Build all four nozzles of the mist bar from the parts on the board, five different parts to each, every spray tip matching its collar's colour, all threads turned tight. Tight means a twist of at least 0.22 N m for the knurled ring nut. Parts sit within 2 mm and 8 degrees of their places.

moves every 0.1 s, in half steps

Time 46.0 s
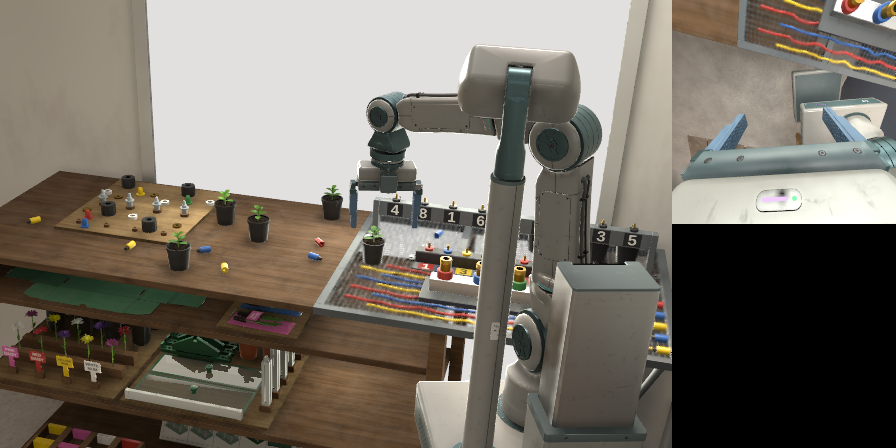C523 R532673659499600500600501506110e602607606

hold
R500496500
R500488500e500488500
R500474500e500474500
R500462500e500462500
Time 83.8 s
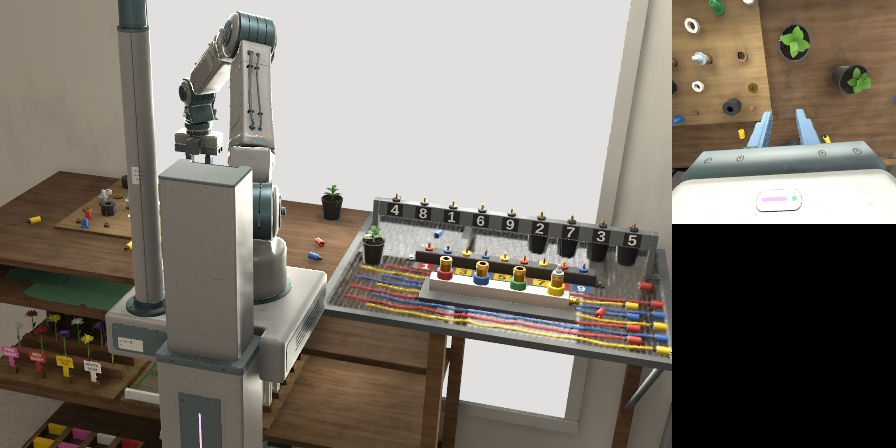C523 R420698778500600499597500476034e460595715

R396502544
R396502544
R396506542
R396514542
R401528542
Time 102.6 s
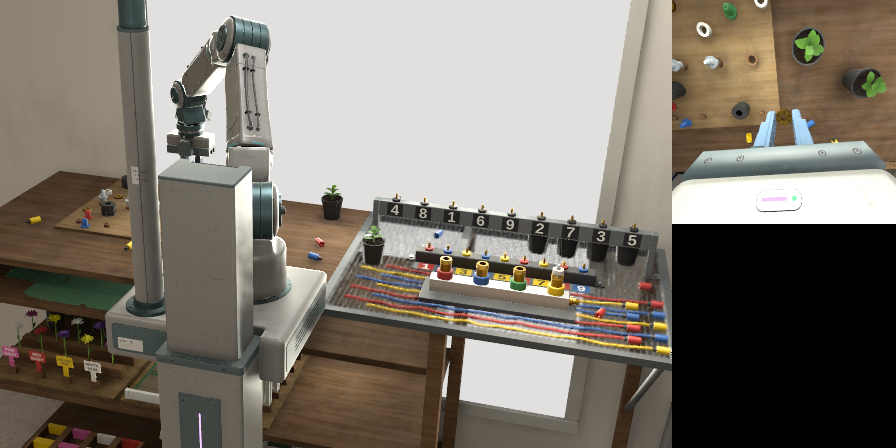C523 R421699779500600501597500476023e460595715

R604484456
R604494456
R604500456
R604500456
R607500455
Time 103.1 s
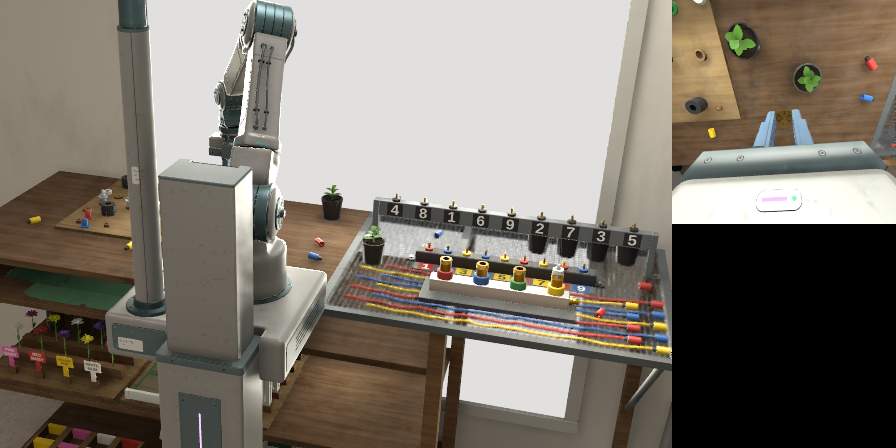C523 R448697768500600500597500476023e473585703

R607498455
R607498455
R604498456
R605500454
R606500457
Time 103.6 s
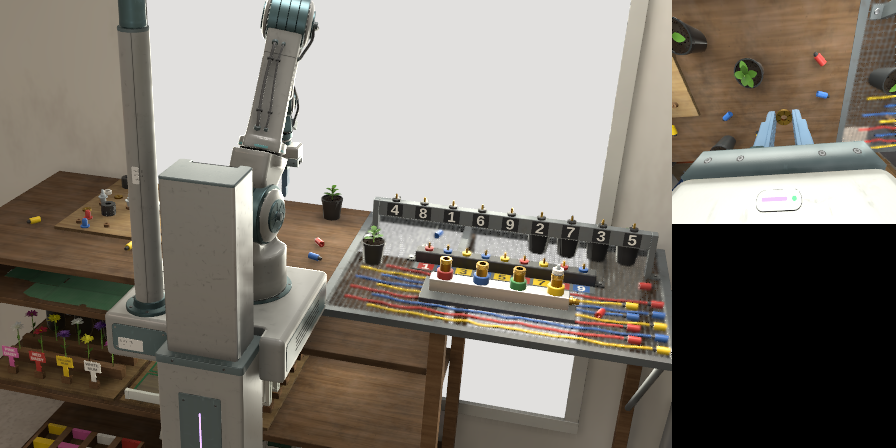C523 R476697756500600500597500476023e483579692

R606500457
R605500454
R605500454e541494466
R607500455
R606500457
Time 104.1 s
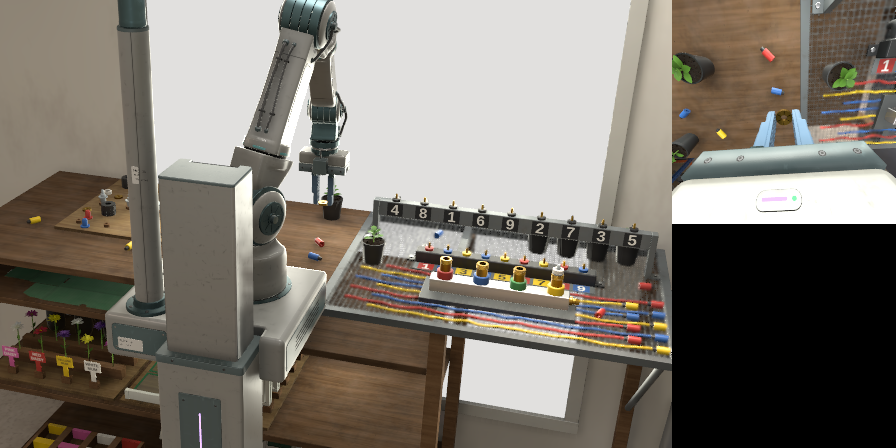C523 R504697745500600500597500476023e493577683

R604500456
R605498454
R607500455
R606500457
R604500456
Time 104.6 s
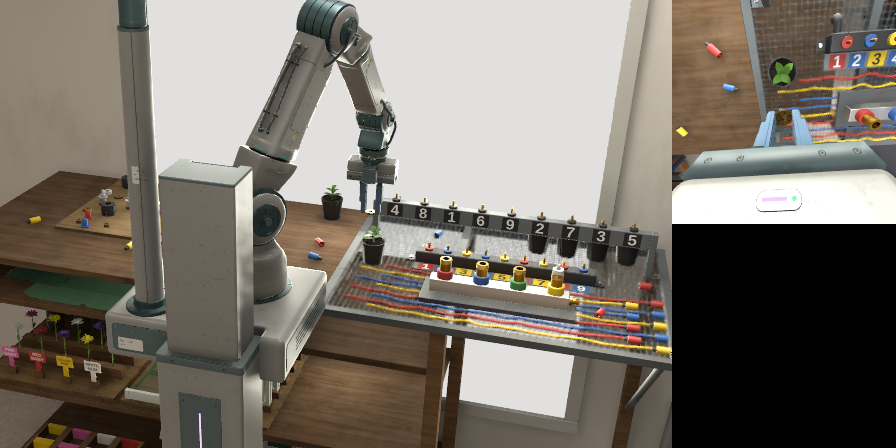C523 R532697733500600500597500476023e503578677

R604500456
R605500454
R607500455
R607500455
R604500456
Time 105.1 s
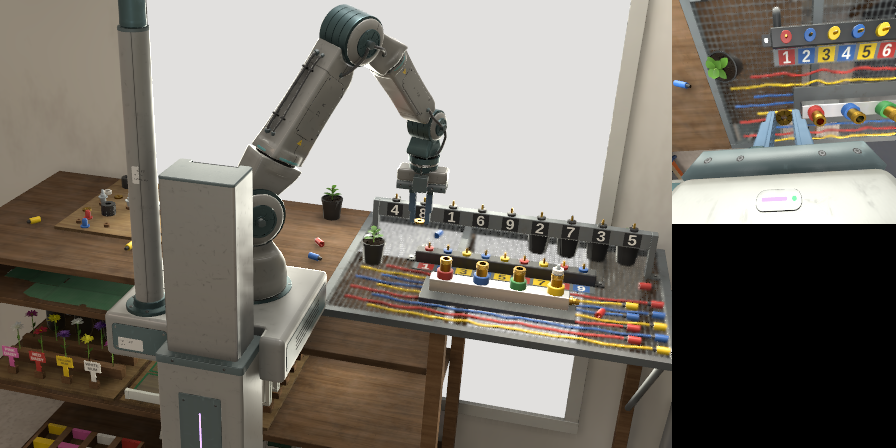C523 R559697722500600500597500476023e514583672

R604502456e553530478
R604502456
R607500455
R606500457500500500500
R604500456
